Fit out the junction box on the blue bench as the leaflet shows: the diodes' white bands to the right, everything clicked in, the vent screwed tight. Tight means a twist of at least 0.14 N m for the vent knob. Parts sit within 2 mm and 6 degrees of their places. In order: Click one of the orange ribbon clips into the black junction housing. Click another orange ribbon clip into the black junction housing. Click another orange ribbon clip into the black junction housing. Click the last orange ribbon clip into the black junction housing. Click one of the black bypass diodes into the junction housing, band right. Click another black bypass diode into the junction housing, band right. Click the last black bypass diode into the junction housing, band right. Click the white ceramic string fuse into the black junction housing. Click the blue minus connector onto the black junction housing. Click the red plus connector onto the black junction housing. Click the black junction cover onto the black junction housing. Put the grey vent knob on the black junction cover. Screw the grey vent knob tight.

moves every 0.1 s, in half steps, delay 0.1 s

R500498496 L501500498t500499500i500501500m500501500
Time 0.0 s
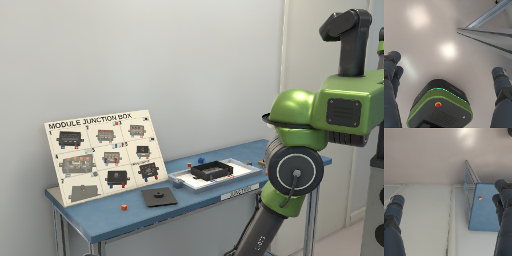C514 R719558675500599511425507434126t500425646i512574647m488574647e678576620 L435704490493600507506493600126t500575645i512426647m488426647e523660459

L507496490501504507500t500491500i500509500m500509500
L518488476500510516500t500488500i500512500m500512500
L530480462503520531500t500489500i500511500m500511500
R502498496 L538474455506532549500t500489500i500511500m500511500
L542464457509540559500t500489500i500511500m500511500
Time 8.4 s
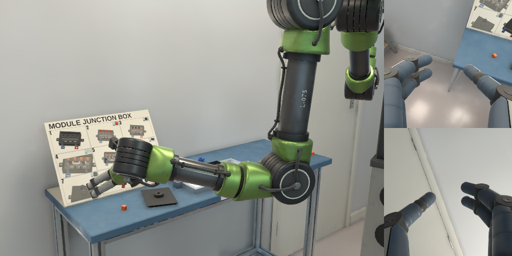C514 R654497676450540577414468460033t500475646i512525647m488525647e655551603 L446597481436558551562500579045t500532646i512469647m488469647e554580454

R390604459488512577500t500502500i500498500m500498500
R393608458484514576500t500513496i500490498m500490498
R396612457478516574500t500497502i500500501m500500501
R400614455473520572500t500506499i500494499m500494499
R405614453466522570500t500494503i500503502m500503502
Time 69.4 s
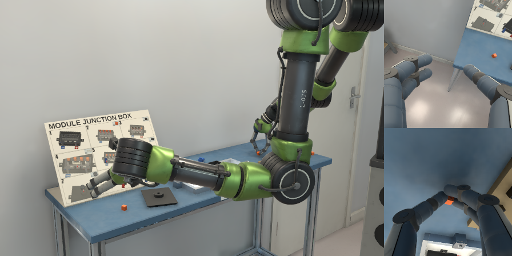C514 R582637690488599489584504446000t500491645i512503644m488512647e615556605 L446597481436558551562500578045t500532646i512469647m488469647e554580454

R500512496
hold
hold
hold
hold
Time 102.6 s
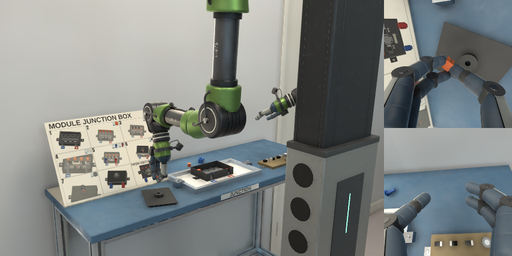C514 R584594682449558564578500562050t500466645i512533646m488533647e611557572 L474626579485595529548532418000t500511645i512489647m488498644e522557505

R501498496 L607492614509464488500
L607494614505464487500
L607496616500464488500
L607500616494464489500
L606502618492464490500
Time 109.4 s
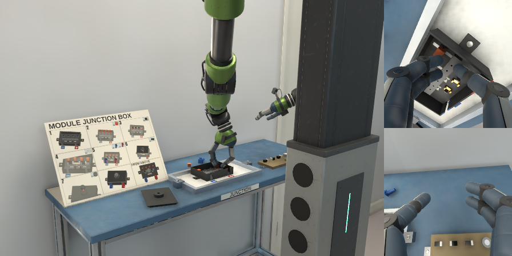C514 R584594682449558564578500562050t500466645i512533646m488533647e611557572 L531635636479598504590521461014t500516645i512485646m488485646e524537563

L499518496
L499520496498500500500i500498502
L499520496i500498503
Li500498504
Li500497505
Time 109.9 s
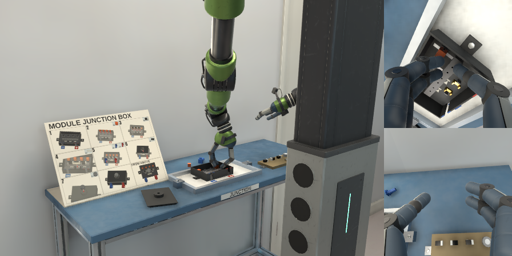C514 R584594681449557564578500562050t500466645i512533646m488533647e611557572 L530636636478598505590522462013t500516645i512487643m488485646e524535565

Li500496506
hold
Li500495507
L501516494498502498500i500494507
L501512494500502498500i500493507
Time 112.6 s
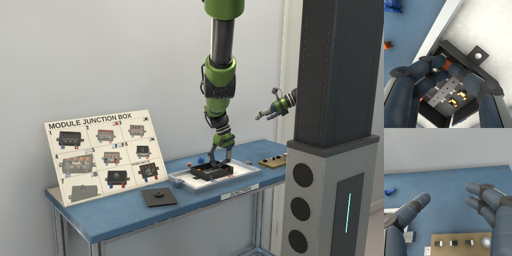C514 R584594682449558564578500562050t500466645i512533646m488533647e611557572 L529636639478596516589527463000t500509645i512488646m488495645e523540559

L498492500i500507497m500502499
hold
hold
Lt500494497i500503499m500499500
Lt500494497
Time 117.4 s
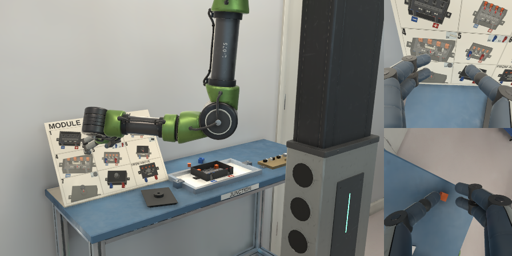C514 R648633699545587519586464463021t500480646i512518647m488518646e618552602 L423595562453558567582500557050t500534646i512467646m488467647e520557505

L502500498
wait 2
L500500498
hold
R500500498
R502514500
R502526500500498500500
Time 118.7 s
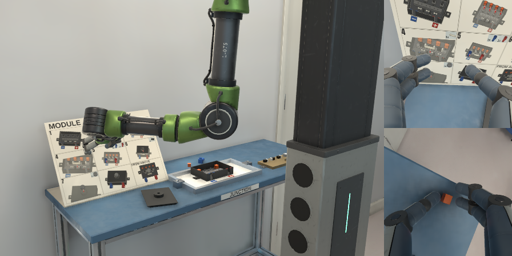C514 R648639699545587519586464464021t500480646i512518647m488518646e619551604 L423595563453558567582500557050t500534646i512467646m488467647e520557505

hold
hold
hold
Rt500504500i500494499m500496500
R500500498
Rt500504500i500494499
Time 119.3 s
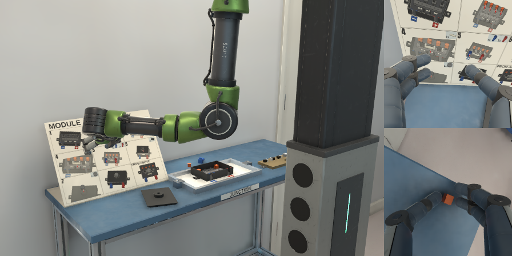C514 R647639699545587519586464464015t500484645i512516647m488516646e619551604 L423595563453558567582500557050t500534646i512467646m488467647e520557505

R500500498t500504500i500495500m500496500
Rt500504500m500496500
Rt500504500i500496500m500496500
Rt500499500i500495500m500501500
Rt500499500
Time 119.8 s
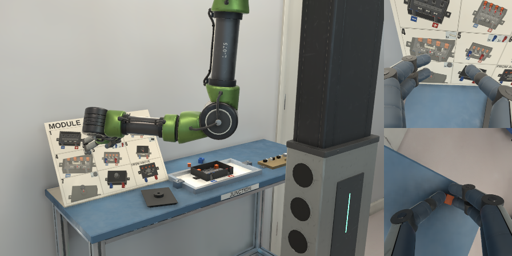C514 R648640699545587519586464464005t500488646i512509646m488513647e619551605 L423595563453558567582500557050t500534646i512467646m488467647e520557505

Rt500501500i500498500m500499500
R500498498t500505498i500499499m500496499
R500494498t500508497i500498498m500494498
R500490498t500509496i500496497m500492497
R500484498t500507497i500497498
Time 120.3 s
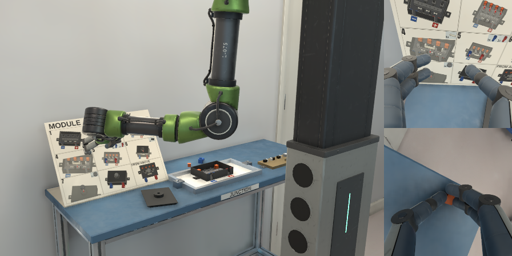C514 R647639699545587519586464464001t500490644i512505645m488513647e619551604 L423595563453558567582500557050t500534646i512467646m488467647e520557505

R500480498
R500470498t500505498i500499500m500491497
R500464498
R500470498
R500484498
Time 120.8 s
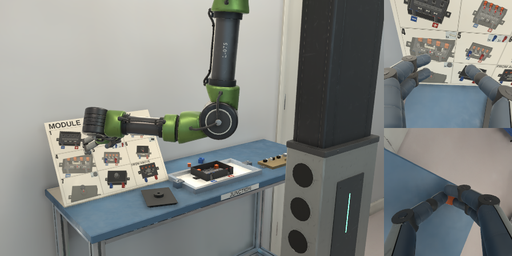C514 R647634699545587519586464464000t500491644i512503644m488513647e619551602 L423595563453558567582500557050t500534646i512467646m488467647e520557505

hold
hold
R477490485500484500500
R451480469500466498500
R416474450500442498500
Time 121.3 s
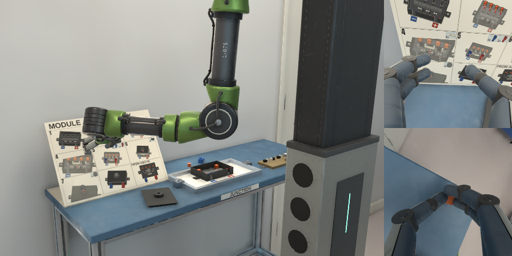C514 R646632698544587521587464468000t500491644i512503644m488513647e618552601 L423595563453558567582500557050t500534646i512467646m488467647e520557505

R394472437500428498500
R378474430498416498500
R372478427498412498500
R370484428498410498500
R370488428498410498500
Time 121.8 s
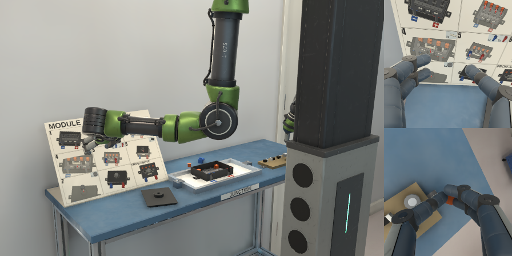C514 R622627685528586542590462519000t500491644i512503644m488513647e612556583 L423595562453558567582500557050t500534646i512467646m488467647e520557505

R370490428500410498500
R370492428500410498500
R370494428500410498500
R369494430500410498500t500504499m500490496
R369496430500410498500
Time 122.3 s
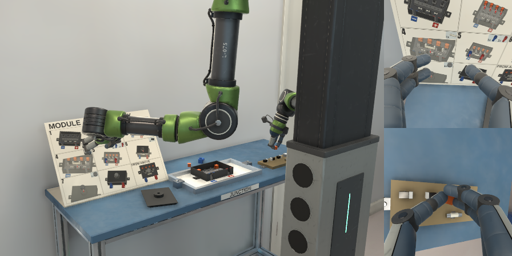C514 R593625670498586551558459571000t500491644i512503644m488513647e611557570 L423595562453558567582500557050t500534646i512467646m488467647e520557505

R371498431500410500500
R371498432502410500500
R369500432502410500500
R369502432502410500500
R369504432502410500500
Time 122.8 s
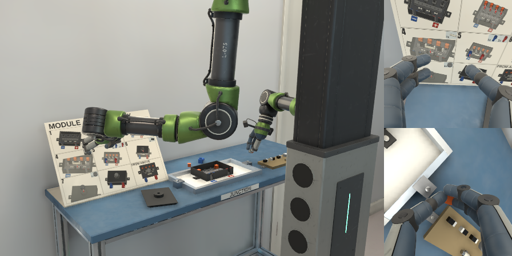C514 R564625655468586541502458591000t500490645i512502644m488512646e612557568 L423595562453558567582500557050t500534646i512467646m488467647e520557505

R369504434502410500500
R368506436502410500500
R371508434502412500500
R374510437502414500500
R387512442500424500500
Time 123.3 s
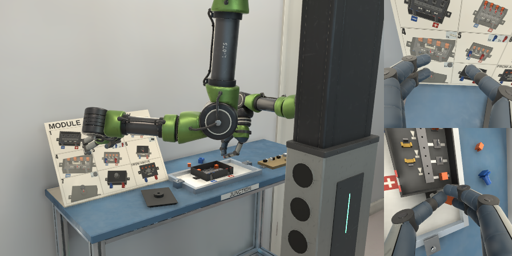C514 R535626640450585514446456572000t500490645i512502644m488512646e607557576 L423595562453558567582500557050t500534646i512467646m488467647e520557505

R404512452500434502500
R426512462500448502500
R446512473502462502500
R471508484500478500500
R489504492500490500500
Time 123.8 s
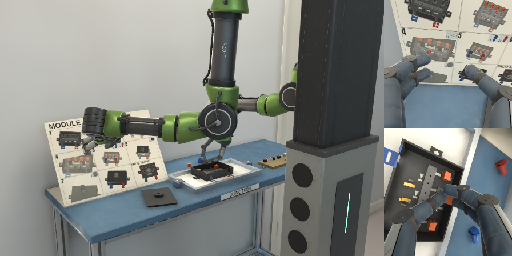C514 R517629631448585492421456542000t500490645i512502644m488512646e595555585 L423595562454558567582500557050t500534646i512467646m488467647e520557505

hold
R502498498
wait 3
R504500501
hold
hold
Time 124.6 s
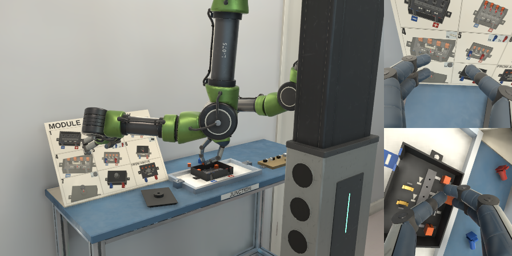C514 R516629630448585491420456541000t500490645i512502644m488512646e593554586 L423595562453558567582500557050t500534646i512467646m488467647e520557505

hold
hold
R505504497501496504500
R507510495501492506500
R507516495
R505516497
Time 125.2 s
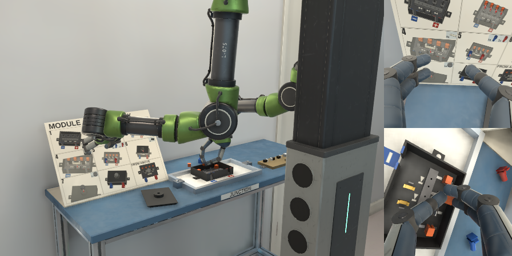C514 R517631630447584489420454538000t500490645i512502644m488512646e594554586 L423595562454558567582500557050t500534646i512467646m488467647e520557505

R500516498
R500516500
R500512500
R502510500
R502506498
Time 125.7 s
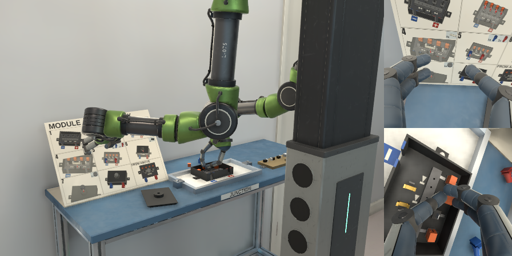C514 R516634630446584489420454538000t500490645i512502644m488512646e593554587 L423595562453558567582500557050t500534646i512467646m488467647e520557505

R502506498
R502506498
R502506498
hold
hold
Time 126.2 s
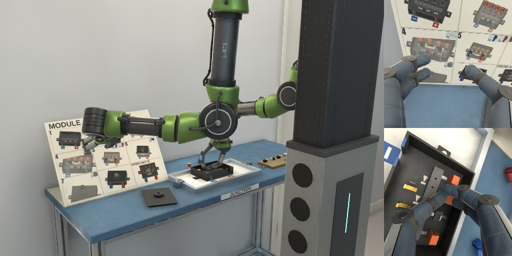C514 R517636630446584489420454538000t500490645i512502644m488512646e593554587 L423595562453558567582500557050t500534646i512467646m488467647e520557505

hold
Rt500504498m500493497
Rt500501499m500498499
Rt500499500i500501500m500501500
R504498499t500498500i500503500m500502500
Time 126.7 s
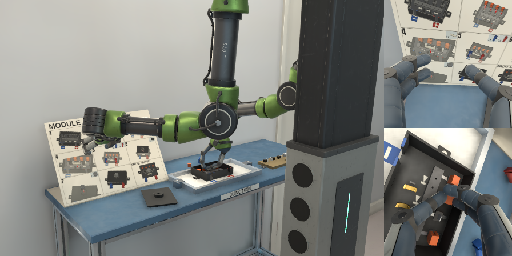C514 R517636630446584489420454538001t500489645i512502644m488513646e593554587 L423595562453558567582500557050t500534646i512467646m488467647e520557505

Rt500497500i500504500m500503500
Rt500497500i500504500m500503500
R502500498t500497500i500505501m500502500
Ri500507502m500499500
Ri500506502
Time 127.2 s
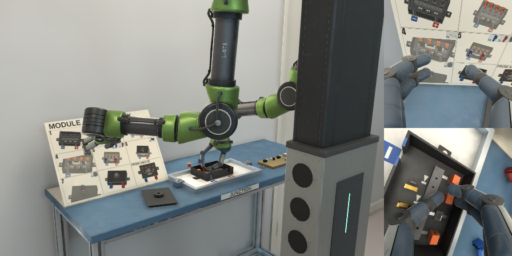C514 R517636630446584489420454538009t500486645i512508644m488516647e593554587 L423595562453558567582500557050t500534646i512467646m488467647e520557505

R503498496t500498501
R503496496
R503494496t500498501
R503490496t500498501
R502486498
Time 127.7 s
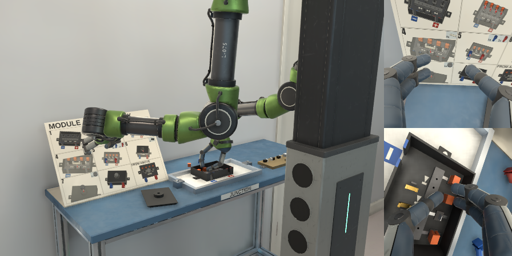C514 R517635629446584489420454538012t500485645i512513646m488515646e593554586 L423595562453558567582500557050t500534646i512467646m488467647e520557505

R502484498i500501500
R502486500i500502500
R502488500t500500499
hold
Ri500501501
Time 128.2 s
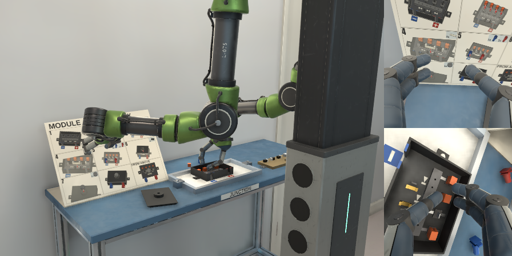C514 R517633629446584489420454538014t500484645i512514646m488515646e594555586 L423595562453558567582500557050t500534646i512467646m488467647e520557505

R502498498
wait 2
R507498493495498497500
R511498488489498492500
R513498486486498489500
R513502486486500489500
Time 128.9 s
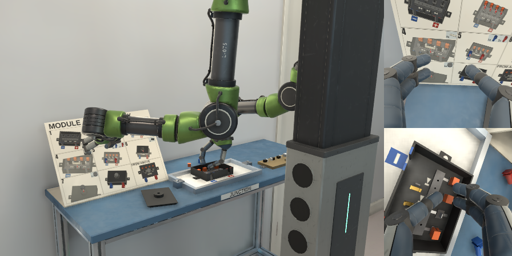C514 R518632628449585486418457539014t500484645i512515647m488515646e594554586 L423595562453558567582500557050t500534646i512467646m488467647e520557505

R510506490
R507510493
R502512498
R502514498
R500512500
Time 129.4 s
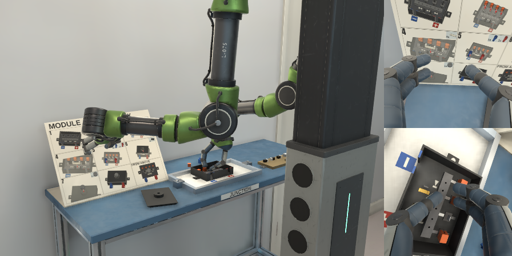C514 R519634627452586481417463541014t500484645i512515647m488515646e592554588 L423595562453558567582500557050t500534646i512467646m488467647e520557505

R500514498
R500516500m500501501
R500518498
hold
R502516498498500498500m500502503
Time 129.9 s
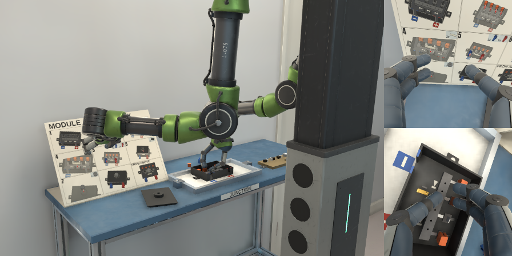C514 R519635627451585482417461540014t500484645i512515647m488514644e591553589 L423595562453558567582500557050t500534646i512467646m488467647e520557505

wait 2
R499502504502500500500m500503504
R496492509505500503500
R490494516511500506500m500504504
R488502520514500511500m500504503
R493508513m500499499
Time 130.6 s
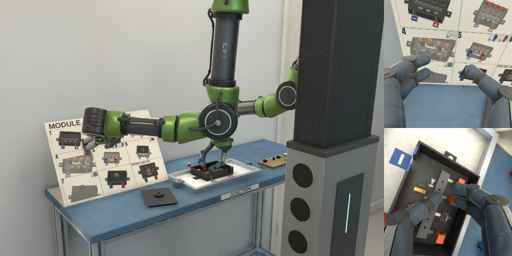C514 R518634628450585485418458539015t500484645i512515647m488516648e592554588 L423595562454558567582500557050t500534646i512467646m488467647e520557505

R499510504
Rm500499498
Rt500500501
hold
hold
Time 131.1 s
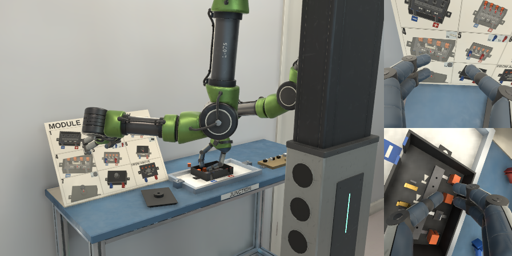C514 R517636630447584488419454537013t500485645i512515647m488515647e593554587 L423595562453558567582500557050t500534646i512467646m488467647e520557505

R500502500t500504501i500494500m500495500
R500502502
Rt500505500i500494499
Rt500501500i500494500m500501500
R502500500i500495500m500501500
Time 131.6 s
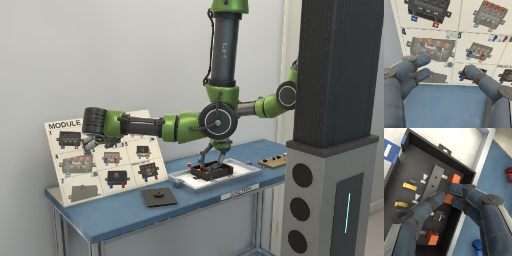C514 R517636630447584488419454537005t500489646i512510647m488511647e592554588 L423595562453558567582500557050t500534646i512467646m488467647e520557505

Rt500502499i500500499m500499500
R502498500t500506498i500499499m500496499
R502496500t500509496i500497498m500493498
R502494500t500510496i500496498m500492497
R500492500
Ri500498499
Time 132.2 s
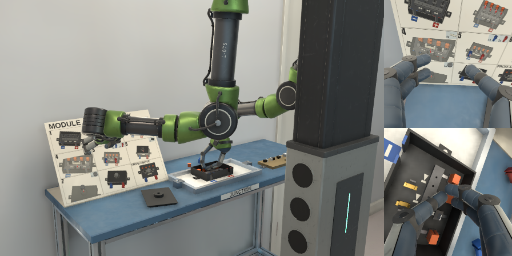C514 R517636630447584488419454537000t500491645i512504645m488511647e593554587 L423595562454558567582500557050t500534646i512467646m488467647e520557505

hold
Rt500504498i500501500m500497499
Ri500501501m500499500
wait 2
R500502502t500499500i500503501m500502501
Rt500493501i500509501m500507501
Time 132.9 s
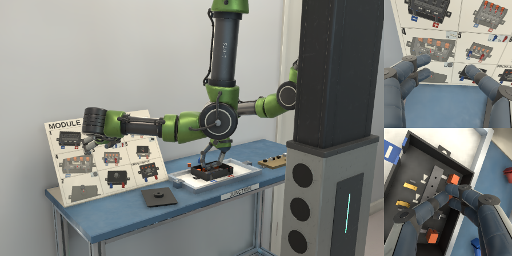C514 R517635630447584488419454537000t500493644i512505645m488507645e593554587 L423595562453558567582500557050t500534646i512467646m488467647e520557505

Rt500488501i500513501m500511501
R502498502t500488502i500511501
R499482506500506500500t500490501
R491468514500514498500t500496500m500506501
R469466541497532495500t500499500m500507502
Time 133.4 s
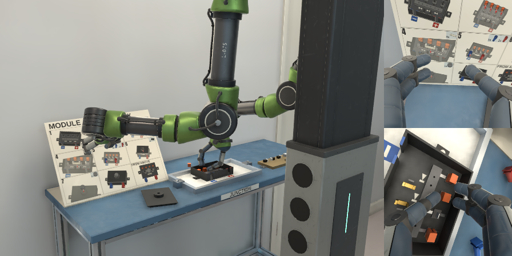C514 R516634631447584489420454538019t500479646i512518647m488514645e593554587 L423595562454558567582500557050t500534646i512467646m488467647e520557505

R448476565493550494500t500501500m500506502
R434490584489562494500t500502500m500501501
R424502601493566494500t500511498m500499500
R426514601496556497500t500524497
R430524592502544502500t500540496
